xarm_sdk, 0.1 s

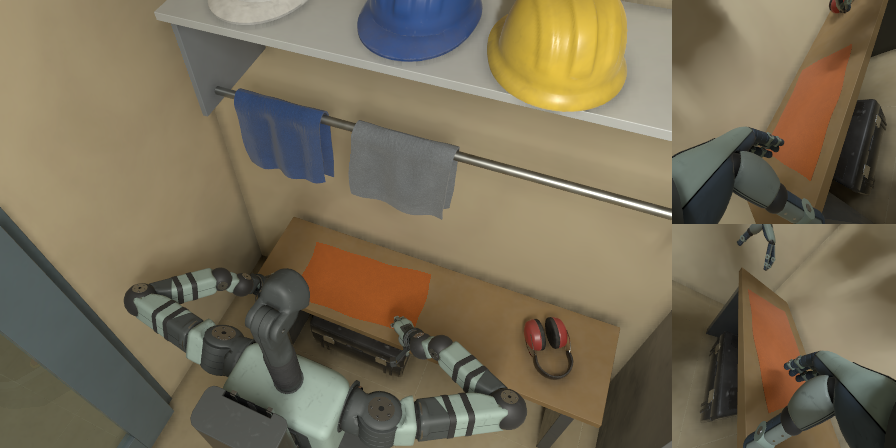R 410 -135 567, 6 6 -100, 70 71 9, 81, tips 12 -10 103, 18 90 104, 4 90 105, -10 90 102. L 408 276 568, 8 -4 -100, -91 41 -9, 81, tips 13 10 103, 17 -89 104, 4 -90 105, -11 -90 102. Camera -287 -379 2149, 51 31 -80, 43 -90 -8
right.set_servo_cartesian([409.8, -135.4, 566.7, 175.1, -0.2, 135.2])
right.set_gripper_position(850)
right.move_thumb(12.4, -10.3, 103.3)
right.move_index(17.7, 89.5, 104.0)
right.move_middle(3.5, 89.6, 105.0)
right.move_ring(-10.4, 90.1, 102.3)
left.set_servo_cartesian([408.2, 276.3, 567.9, -174.9, -0.2, -114.6])
left.set_gripper_position(850)
left.move_thumb(12.7, 10.5, 103.2)
left.move_index(17.5, -89.2, 104.2)
left.move_middle(3.7, -90.2, 105.2)
left.move_ring(-10.7, -90.4, 102.4)

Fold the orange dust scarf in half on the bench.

right.set_servo_cartesian([417.2, -135.0, 560.3, 175.9, -0.1, 135.2])
right.move_thumb(12.4, -6.8, 103.8)
right.move_index(17.7, 82.0, 105.0)
right.move_middle(3.5, 84.6, 105.0)
right.move_ring(-10.4, 86.1, 102.3)
left.set_servo_cartesian([414.2, 276.2, 560.4, -175.6, 0.0, -114.1])
left.set_gripper_position(815)
left.move_thumb(12.7, 1.5, 104.1)
left.move_index(17.5, -85.2, 105.2)
left.move_middle(3.7, -85.2, 105.2)
left.move_ring(-10.6, -85.9, 102.4)
